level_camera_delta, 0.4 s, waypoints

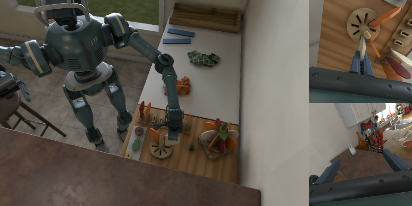R -486 601 409, 58 9 -81, -81 15 -56, 110. L 86 1012 505, 0 100 0, 10 0 100, 5. Base. Camera 1967, 0 81 58, 100 0 0

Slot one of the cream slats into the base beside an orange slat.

R500500500 L500513500500500500495 B500500500
